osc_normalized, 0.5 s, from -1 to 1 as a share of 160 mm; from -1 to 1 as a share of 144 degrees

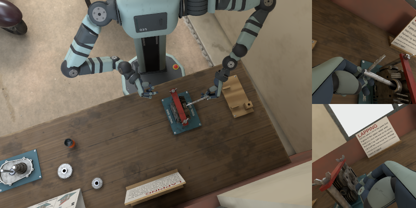R 377 -14 101, 28 94 -17, 96 -29 -1, 0, tips 17 37 67, 15 40 104, 5 37 62, -8 34 55. L 436 206 116, 19 -94 -29, -77 -32 55, 0, tips 13 -51 97, 19 -37 103, 4 -28 97, -9 -37 46. Base. Camera 834 -45 1335, -31 2 -95, 13 99 -2

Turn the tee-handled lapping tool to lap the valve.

[0.002, -0.003, -0.001, 0.000, 0.000, 0.000, 1.00, 0.000, 0.000, 0.000, 0.000, 0.000, 0.000, 0.000, 0.000, 0.000, 0.000, 0.000, 0.000, -0.021, -0.024, 0.063, -0.080, 0.402, 0.124, 1.00, 0.000, 0.000, 0.000, 0.000, 0.000, 0.000, 0.000, 0.000, 0.000, 0.000, 0.000, 0.000, 0.000, 0.000, 0.000]
